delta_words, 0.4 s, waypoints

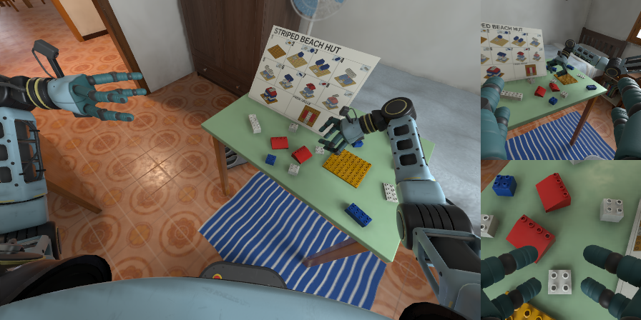R 290 485 434, -67 72 20, 29 0 96, 38, tips 19 -27 112, 19 27 112, -19 27 112, -19 -27 112. L -233 230 336, 98 13 17, 20 -21 -96, 112, tips 19 66 131, 19 -66 131, -19 -66 131, -19 66 131. Base. Camera 1260, 0 81 58, 100 0 0

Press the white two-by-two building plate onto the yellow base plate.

R left 6 down 45 near 3 tipright 1 close 1i500500500m500500500r500500500 L right 0 B500500500
